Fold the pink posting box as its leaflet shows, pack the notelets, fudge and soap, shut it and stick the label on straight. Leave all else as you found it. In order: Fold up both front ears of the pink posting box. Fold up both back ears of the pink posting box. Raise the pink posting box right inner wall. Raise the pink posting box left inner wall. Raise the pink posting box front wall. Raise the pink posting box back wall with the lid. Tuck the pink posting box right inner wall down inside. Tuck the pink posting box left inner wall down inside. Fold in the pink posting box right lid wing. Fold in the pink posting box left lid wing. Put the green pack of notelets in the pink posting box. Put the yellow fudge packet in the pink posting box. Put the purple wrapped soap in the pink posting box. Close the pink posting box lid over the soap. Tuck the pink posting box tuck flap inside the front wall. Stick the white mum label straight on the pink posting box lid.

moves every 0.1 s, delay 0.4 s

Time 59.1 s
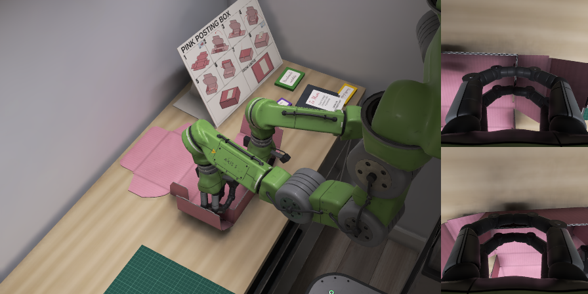C548 R525813500501600499447500415000t518493630i518504630m482505630r482494630e600746493 L498809471522597487450500413000t518506630i518496630m482493631r482504629e543743429

R501513500t500514490i500480485m500480484r500519484 Lt500487491i500520485m500522483r500480486
R502513500t500514489i500479483m500479483r500521483 Lm500523483
R502513500t500509493i500485488m500484489r500517489 Lt500486490i500521484m500524482r500479485
Rt500505497i500490494m500489495r500512495
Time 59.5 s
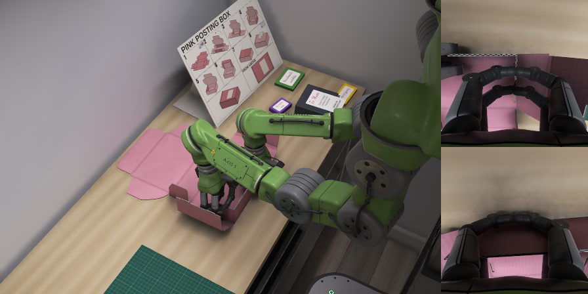C548 R525824500510599494447500415000t518492630i518506629m482507630r482494630e594747494 L498810471522597487450500413000t518506629i518496629m482493631r482504629e543743429

Rt500500499i500496498m500495499r500507499 Li500522483m500525481r500478484
Rt500496501i500502501m500500503r500501503 Lt500485489i500523482m500525480r500477483
Ri500503501 L502503499
L502494498501499501500t500490493i500517488m500519486r500483489
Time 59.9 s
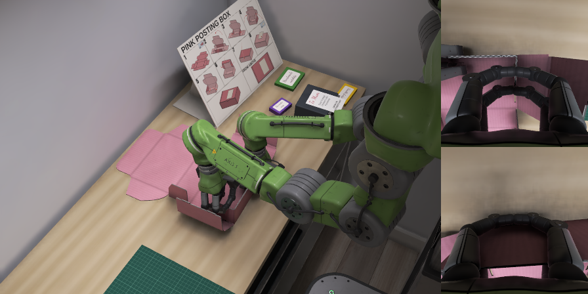C548 R524825500508600495447500415000t519494628i518505628m482506626r482493626e594748494 L498809471522597488450500413000t518506629i518496629m482494631r482504629e543743430

Rt500504499i500496498m500496501r500505501 L501485497502498503500t500498498i500505496m500507495r500495497
Rt500511494i500485490m500487494r500514494 L497477498503498505500t500509501i500490501m500492500r500510501
Rt500517488i500477481m500479485r500522485 L492477501503498506500t500505501i500493501m500495500r500507501
Rt500514490i500480484m500480487r500521487 L478484510504498509500t500507501i500490501m500493500r500509502
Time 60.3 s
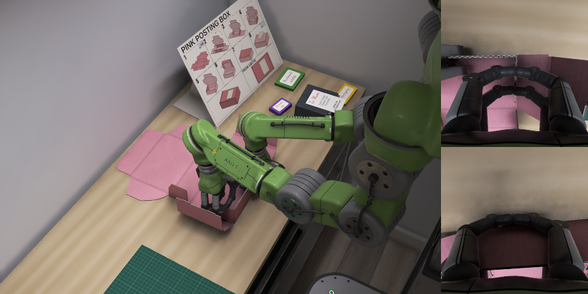C548 R524825500507600495447500415000t519490629i518506629m482506626r482493626e594748494 L498809471522597488450500413000t518506629i518496629m482494631r482504629e543743430

Rt500509494i500485489m500484492r500517492 L463493519506499511500t500501500i500496501m500497500r500504501
Rt500505497i500490494m500489497r500512497 L454499524506500512500
Rt500501499i500496498m500495500r500507500 L453501524506500512500t500498500i500502500m500502500r500498500
Rt500496501i500502501m500500503r500501503 L453501525507500513500t500497499i500504498m500504498r500496498
